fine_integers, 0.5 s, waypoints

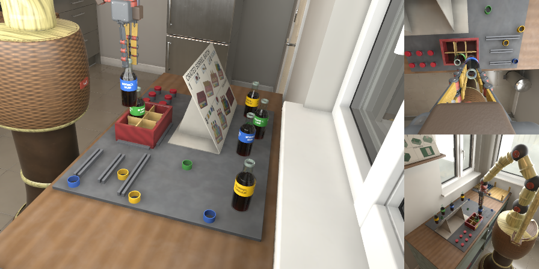R 415 -113 305, 1 0 -100, -10 -100 0, 25. Base. Camera 747 -1034 649, -7 84 -53, 99 14 9
41545,-11294,30482,-31374,1542,-84,2506,0,0,0

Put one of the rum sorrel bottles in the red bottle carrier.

41558,-11280,23570,-31443,1553,-180,38,2,0,1
